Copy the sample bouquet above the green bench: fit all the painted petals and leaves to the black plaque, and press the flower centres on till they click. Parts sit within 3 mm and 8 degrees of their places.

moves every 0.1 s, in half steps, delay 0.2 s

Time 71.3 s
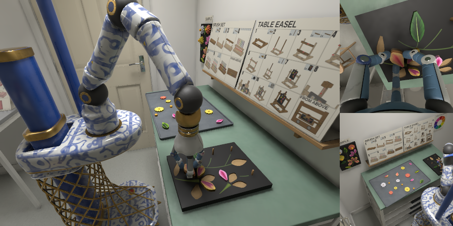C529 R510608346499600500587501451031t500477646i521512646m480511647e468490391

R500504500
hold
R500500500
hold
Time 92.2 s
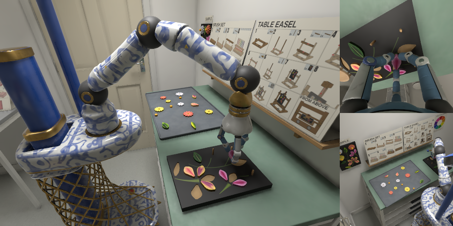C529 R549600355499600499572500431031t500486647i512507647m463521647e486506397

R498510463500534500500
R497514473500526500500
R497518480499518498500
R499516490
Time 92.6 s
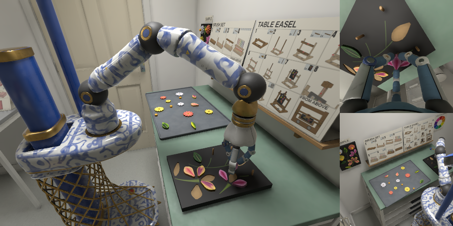C529 R548602345499600500546500411031t500486647i512507647m463521647e488511393

R499510496500502500500
R500506500
R500504500
R500502500
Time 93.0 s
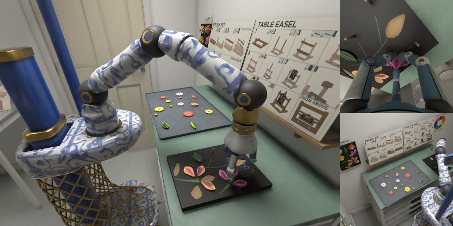C529 R547605342499600499539500408031t500486647i512507647m463521647e489513391

R500502500
hold
R500500500500502500500
hold
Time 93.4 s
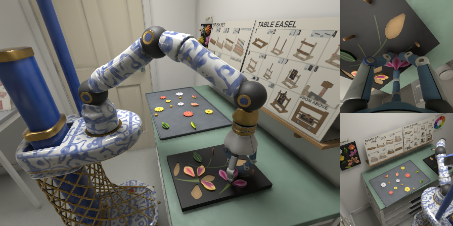C529 R547606342499600499539500408031t500486647i512507647m463521647e490513391

hold
R498508501
R497516499
R497514499
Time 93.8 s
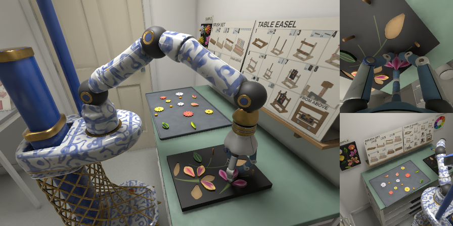C529 R547606342499600499538500407031t500486647i512507647m463521647e490513391

R498510501
R500506500
R500504500
hold
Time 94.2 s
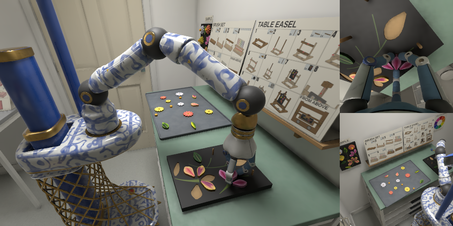C529 R547609342499600500538500407031t500486647i512507647m463521647e490514391

R500500500
hold
hold
Rt500499500i501501500m498501500
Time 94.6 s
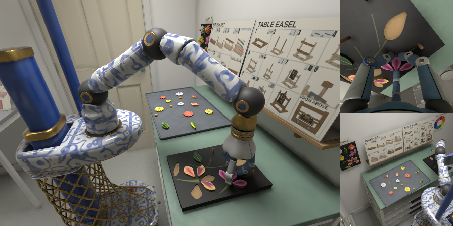C529 R547610342499600499538500407031t500486647i512507647m463521647e490514391

hold
Rm498501500
Rt500499500i501500500m498501500
Ri501500500m498501500
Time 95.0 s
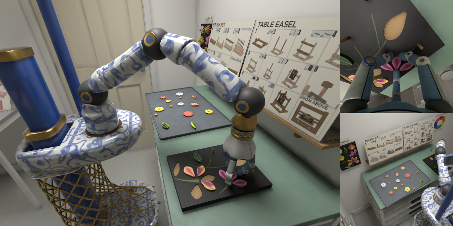C529 R547610342499600499538500407033t500485647i513508647m462522647e490514391

hold
Rt500499500i501501500
hold
hold
Rt500499500i501501500
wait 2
R500486500t500499500i501500500
R501468502
R498452507500502500500i501500500e493484515
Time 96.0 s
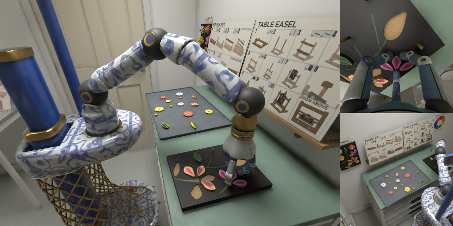C529 R547610342499600499538500407038t500483647i515509647m460523647e490514391

R497444516t500499500e490478520
R499448532501506502500i501501500e486472526
R497460546501512502500
R497480552500512500500t500499500
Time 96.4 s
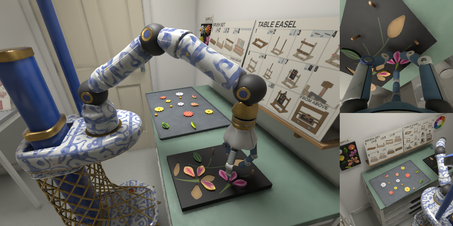C529 R547600344499600499537500407039t500482647i516509647m460523647e488510394

R498496547500510500500i501501500
R498506537501508502500
R500508523501506502500t500499500i501501500
R500506511
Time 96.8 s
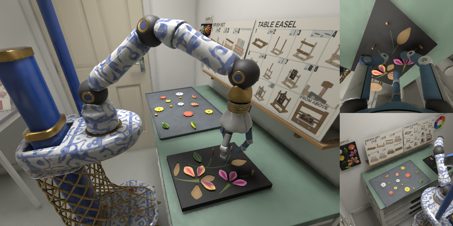C529 R546595354499600499529499404040t500481647i517510647m460523647e485505401

Rt500499500i501500500
Rt500499500
Rt500499500
Rt500491500i507504500m515492500
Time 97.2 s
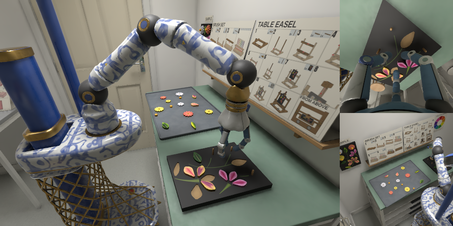C529 R546596357499600499527500404042t500480647i518510647m460523647e485505403

Rt500486500i512507500m510494500
Rt500483500i516509500m502499500
Rt500484500i516509500m491505500
Rt500482500i516509500m486508500
Rt500482500i516509500m485509500
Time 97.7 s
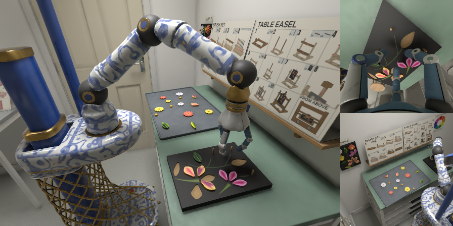C529 R546596357498600499527500404053t500466647i529516647m469518647e485505403

Rt500482500i516509500m484509500
Rt500483500i516509500m484509500
Rt500482499i516509499m484509499
Rt500483499i516509499m486508499
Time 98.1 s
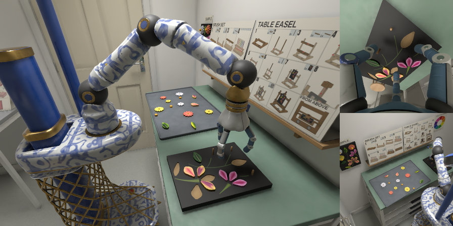C529 R546596357498600499527500404096t500443647i548528647m452528647e485505403

Rt500488500i509505500m488507499
R499498503t500500501i496498500m503498500
R500490511t500520500i489494500m511494500
R498484524t500518500
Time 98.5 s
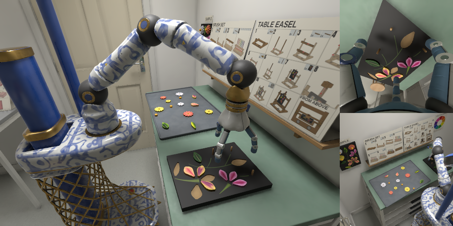C529 R546596357498600499527500404141t500421647i567539647m432540646e485505403

R497486546t500510499i491495500m509495500
R497492569i490494500m510494500
R494496591t500501500i490494500m510494500
R495498606t500503500i490495500m510494500
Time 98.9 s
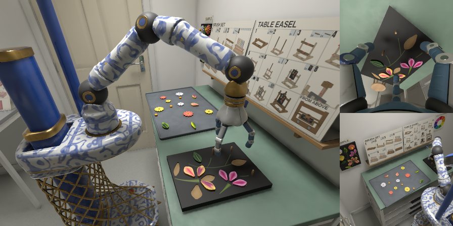C529 R546594363499600499527500404110t500439647i556532647m444532647e483502406

R492498617t500507500i490494500m510494500
R494500623t500509500i490494500m510494500
R493500625t500509500i490494500m510494500
R492500623t500508500i489494500m510494500
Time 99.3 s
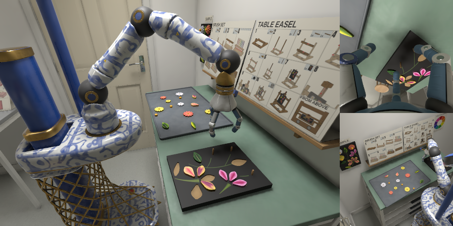C529 R545593385499600499527499404089t500443647i543525647m457525647e478497417

R492500623t500509500i489494500m511494500e477500555
R492500623t500512500i489494500m511494500e479504554
R492498623t500512500i489494500m511494500e479506550
R492498623t500513500i489493500m511494500e483508548
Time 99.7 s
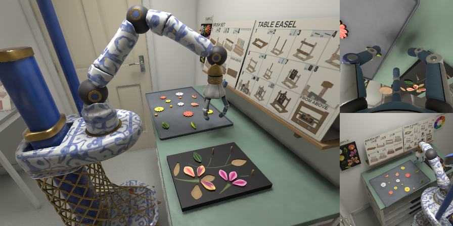C529 R543593412499600499527499404062t500454647i530518647m469518647e472496430

R493500625t500513500i495497500m505497500e485512548
R492500623503500501500t500513499i495497499m505497499e489518546
R494500621t500504498i495497498m505497498
R492500623t500512495i481489491m518489491
